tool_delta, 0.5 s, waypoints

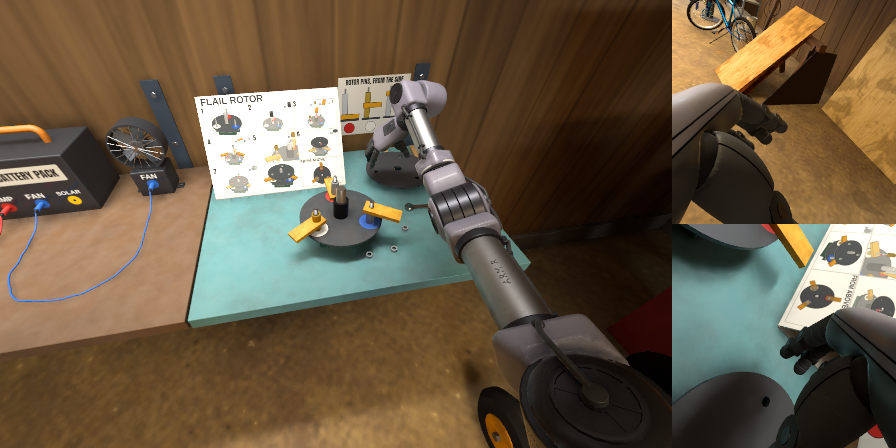R 164 472 759, 23 88 41, -97 25 0, 94, tips 16 -8 124, 26 104 125, 5 98 126, -15 94 123, -36 87 110. L -563 333 -273, -82 57 3, 3 0 100, 96, tips 15 12 123, 26 -105 124, 5 -106 125, -16 -106 122, -40 -102 103. Base. Head -58 45. Camera 581, 0 71 71, 100 0 0

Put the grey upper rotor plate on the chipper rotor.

R510500505502496483496t499502500i499493501m500501499r500504498l500501500 Lt500500500i500500500m500500500 B500500500
